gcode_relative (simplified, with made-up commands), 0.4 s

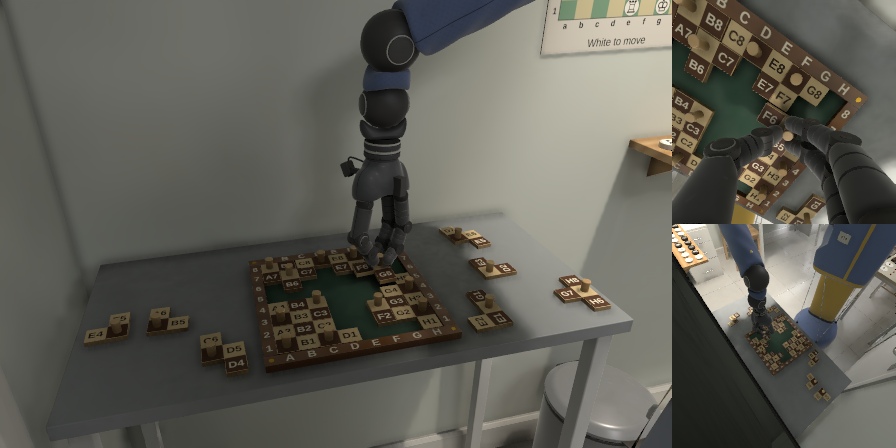R 721 -193 52, -3 6 -100, 16 -99 -6, 1, tips 0 -12 177, 15 10 178, -15 11 178. Camera 96 300 514, 75 -49 -45, -56 -83 -2

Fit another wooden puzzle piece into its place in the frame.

G91 G1 X-0.6 Y0.9 Z-2.3 A0.9 B0.6 C-0.5 S0.0
